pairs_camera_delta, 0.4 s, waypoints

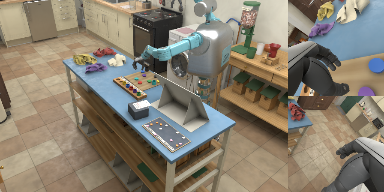R 323 -872 2445, 0 84 54, -79 -33 51, 96, tips 15 -12 123, 21 106 124, 4 106 125. L -44 -247 2223, 0 84 54, 93 20 -31, 43, tips 15 -18 124, 24 -75 125, 6 -76 125. Base. Camera 1090, 0 -84 -55

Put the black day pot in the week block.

R: position x=+0 y=+0 z=+0 | L: position x=+65 y=-43 z=+84 rotation rx=+0.5 ry=+4.4 rz=+2.7 grip=+1 thumb thumb_x=+0 thumb_y=+0 thumb_z=+0 index index_x=+0 index_y=+0 index_z=+0 middle middle_x=+0 middle_y=+0 middle_z=+0 | base forward=+0 left=+0 turn_left=+0.0
